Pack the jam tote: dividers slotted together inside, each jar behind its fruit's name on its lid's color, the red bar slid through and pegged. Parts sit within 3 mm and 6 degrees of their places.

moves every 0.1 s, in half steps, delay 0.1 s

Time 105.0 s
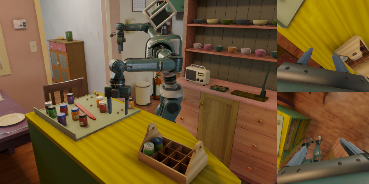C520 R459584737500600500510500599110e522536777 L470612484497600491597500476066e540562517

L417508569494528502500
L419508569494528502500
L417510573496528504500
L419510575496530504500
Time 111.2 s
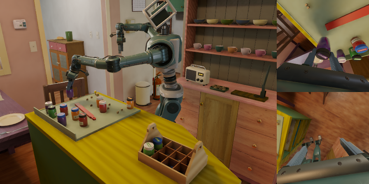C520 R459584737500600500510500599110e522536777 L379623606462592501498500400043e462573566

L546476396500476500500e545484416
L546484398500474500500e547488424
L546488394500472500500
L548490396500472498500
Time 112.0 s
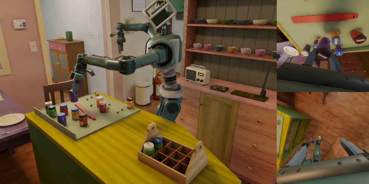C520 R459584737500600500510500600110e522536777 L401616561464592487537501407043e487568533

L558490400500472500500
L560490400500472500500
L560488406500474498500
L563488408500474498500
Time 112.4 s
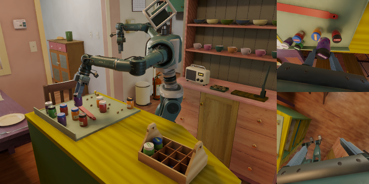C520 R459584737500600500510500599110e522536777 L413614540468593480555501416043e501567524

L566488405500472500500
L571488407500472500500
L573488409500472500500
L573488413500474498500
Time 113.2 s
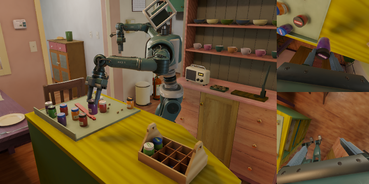C520 R459584737500600500510500599110e522536777 L441609505477593470581501442043e527563517

L581488421500472500500
L583488423500474500500e560498502
L585490425500474500500e558502504
L587490425500472500500e552500506
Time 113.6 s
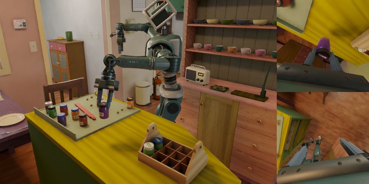C520 R459584737500600500510500600110e522536777 L460607487484593466592501461043e543562517

L587490427500472498500e550496508
L589490429500472498500e544498508
L589490433500474500500e546502510
L592490434500474500500
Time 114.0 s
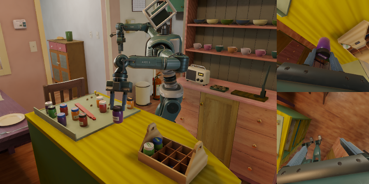C520 R459584737500600500510500599110e522536777 L479605472492593464598501480043e553562519

L594492434500472500500
L594492434500472500500
L596496436500472500500
L594504438500474498500
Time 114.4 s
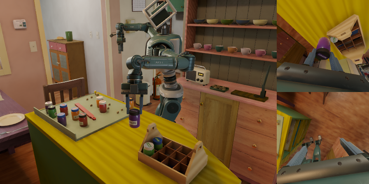C520 R459584737500600500510500599110e522536777 L498604458499593463600501500043e560561521

L592520438498474498500e516506505
L584538443498476500500
L570562451500480500500
L555580464500484500500
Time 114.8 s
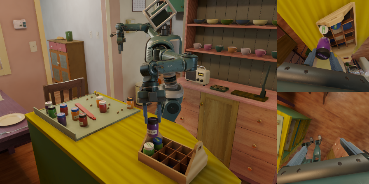C520 R459584737500600500510500600110e522536777 L514609448505593463599501515043e563562522

L533584477
L516576487498496500500
L504554496500498500500
L500532500
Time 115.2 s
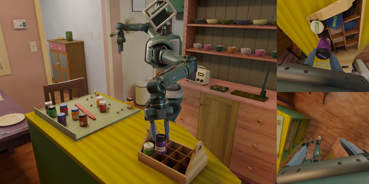C520 R459584737500600500510500600110e522536777 L520626443507593463598501521043e562565522

L500514502
hold
hold
hold
L496506504
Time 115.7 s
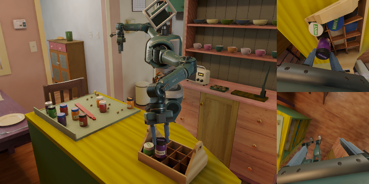C520 R459584737500600500510500599110e522536777 L520629443507593464598501522043e562566522

L492516506498500498500
L494530504
L496540502
L500542502e496518500
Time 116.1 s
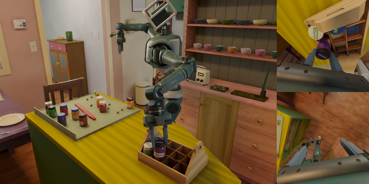C520 R459584737500600500510500599110e522536777 L519634444508593463598500522043e561567522

L500538500
L500530500
L500520500500500500510
L500508500500500500509
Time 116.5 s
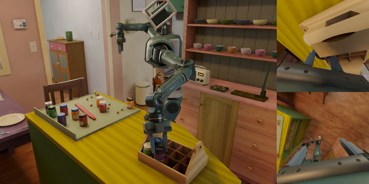C520 R459584737500600500510500599110e522536777 L519641444508593463598500522044e560570522

L500502500
hold
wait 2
L500490500
L500478500500500500514
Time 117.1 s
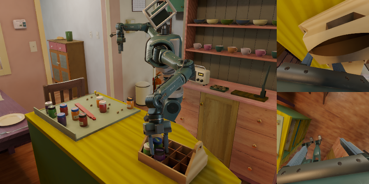C520 R459584737500600500510500599110e522536777 L519641444508593463598500522052e560570522

L500456502
L494438504
L473430517500504500500
L447434532500508500500
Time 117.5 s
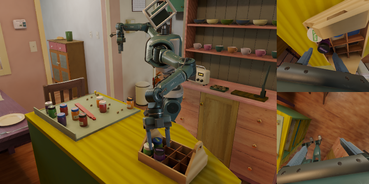C520 R459584737500600500510500599110e522536777 L519633445508593463598500522066e561567522

L424454543500512500500
L410474549500518500500e482498495
L404490554500522500500e478504493
L402498556500524500500e472500491
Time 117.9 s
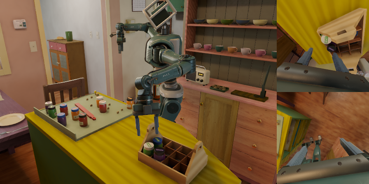C520 R459584737500600500510500599110e522536777 L502622454504593462599500511066e558565521

L404502556500524500500e464500489
L404504556500524500500e460502490
L402506558500526500500
L404506560500526500500
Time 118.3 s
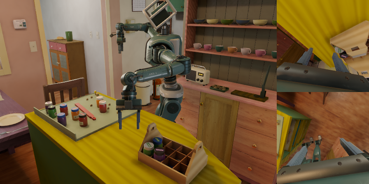C520 R459584737500600500510500600110e522536777 L482623466497592462600500494066e550565519

L408504562502524502500
L408504562502524502500
L408504564500524500500
L410506565500524500500
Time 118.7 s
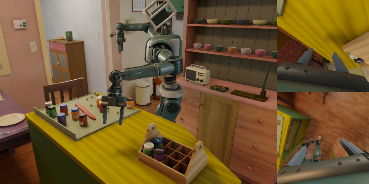C520 R459584737500600500510500600110e522536777 L465623477491593463598501478066e542564517

L411506569500526500500
L413506571500526500500
L415504571500524500500
L415504573500524500500
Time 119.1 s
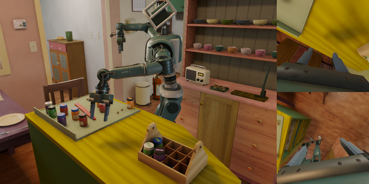C520 R459584737500600500510500599110e522536777 L447625491485593465592500461066e530564517

L417506573500524500500
L419506575502526502500
L421504577502526502500
Re500500500 L421504579500526500500e431496521
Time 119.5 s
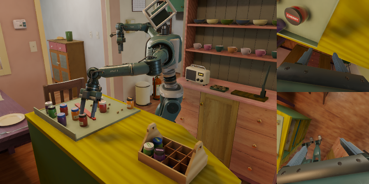C520 R459584737500600500510500599110e522536777 L430626507479593469584500445066e516565519

L423506581500524500500
L423504581500524500500
L427506585500524500500
L427504587500524500500
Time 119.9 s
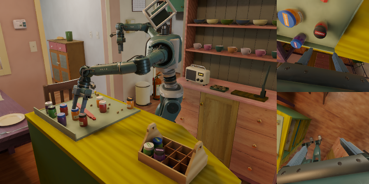C520 R459584737500600500510500599110e522536777 L412627525473593474571500429066e497565526

L427504587500526500500
L429504587502526500500
L433504587502524502500
L433506589500524502500
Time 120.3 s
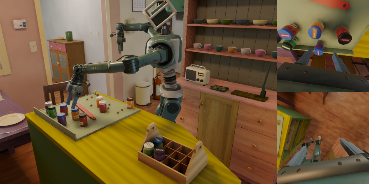C520 R459584737500600500510500599110e522536777 L398627541470593478559500419066e487566533

L435508589500520500500e436502562
L437510584500516500500
L445514574500510500500
L456520558500506500500
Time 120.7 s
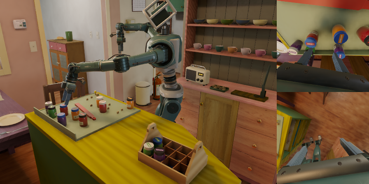C520 R459584737500600500510500599110e522536777 L383629561466593484545501411066e471568549

L475520533
L488518512
L498512502
L500506500
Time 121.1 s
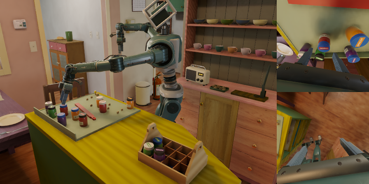C520 R459584737500600500510500600110e522536777 L378633567466593484544500410066e468570554

hold
hold
L502506498
L502514498
L502524498
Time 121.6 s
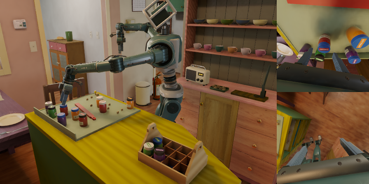C520 R459584737500600500510500599110e522536777 L378634567466593484544501410066e468570554

L500530500500500500490
L500528500
L500520500
L500510500
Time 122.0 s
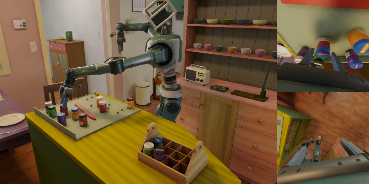C520 R459584737500600500510500599110e522536777 L379639567466593484544501410056e468573555

hold
hold
L500500500500500500476
hold
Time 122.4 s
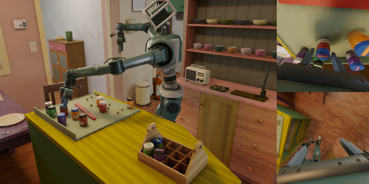C520 R459584737500600500510500599110e522536777 L379641567466593484544501410056e468574555

hold
hold
L500502500
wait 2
L500492500
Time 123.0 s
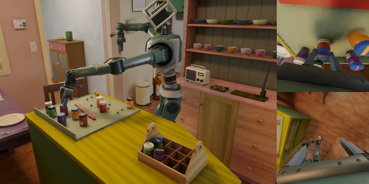C520 R459584737500600500510500599110e522536777 L379640567466593484544501410043e468573555

L500478500
L502452498
L506430492500498500500
L517414473500494500500e519456467
